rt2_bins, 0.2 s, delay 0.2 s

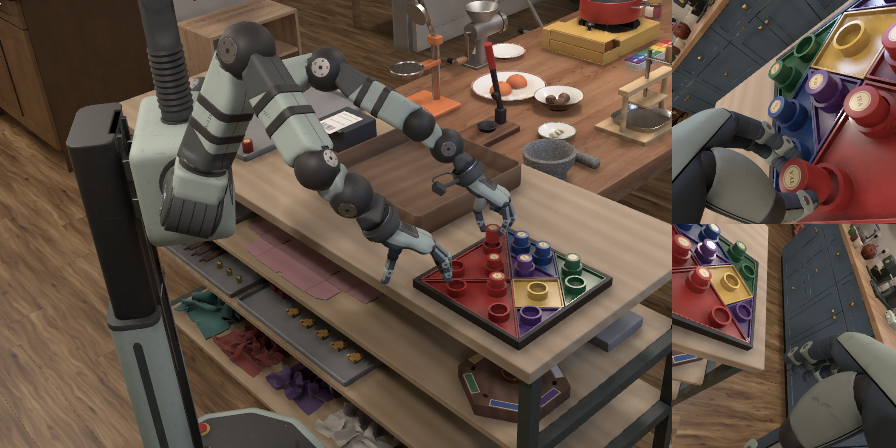R 433 -360 203, 0 0 -100, 100 0 0, 81, tips 13 -10 103, 18 89 104, 3 90 105, -11 90 102. L 651 -54 70, 0 -2 -100, -90 44 -1, 23, tips 12 -20 105, 20 -56 105, 5 -56 105, -8 -36 47. Base. Camera 244 -1502 1039, 5 85 -53, 99 -11 -9

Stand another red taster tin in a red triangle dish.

0 128 128 128 128 128 128 0 128 128 128 128 128 128 128 128 128 128 128 128 128 128 124 127 128 128 229 128 128 128 128 128 128 128 128 128 128 128 128 128 128 128
